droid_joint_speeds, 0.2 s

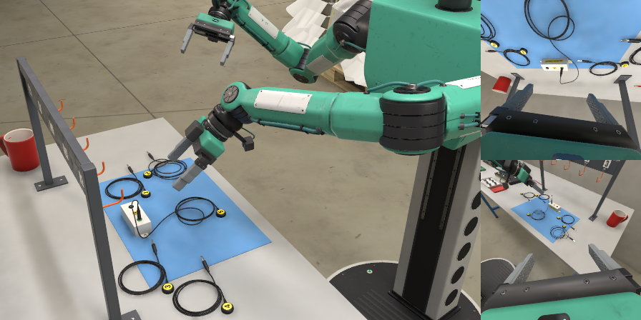R joints -28 48 70 118 -78 89 -49, 366 -572 1094, 70 42 -58, 63 -74 23, 110. L joints 95 -1 -103 81 -127 57 -106, 683 -197 1006, 64 -31 -70, 43 90 -1, 110. Torso joints 640. Camera 1150 673 1615, -51 -69 -51, -80 59 0

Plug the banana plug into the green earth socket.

done
